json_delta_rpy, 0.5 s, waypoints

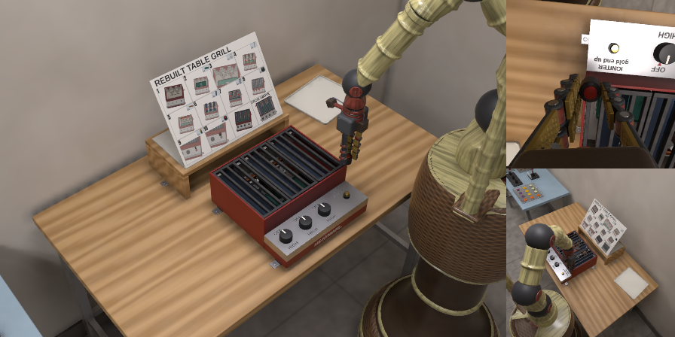R 374 184 196, 0 -2 -100, 0 100 -2, 28. Base. Camera -339 1401 1503, 48 -53 -70, -74 -67 0

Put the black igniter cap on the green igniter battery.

{"arm": {"position": {"x": -42.1, "y": 47.3, "z": -59.8}, "rotation": {"roll": 0.7, "pitch": 0.7, "yaw": 7.2}, "grip": 0.15}, "base": {"forward": -0.1, "left": -0.6, "turn_left": 0.0}}
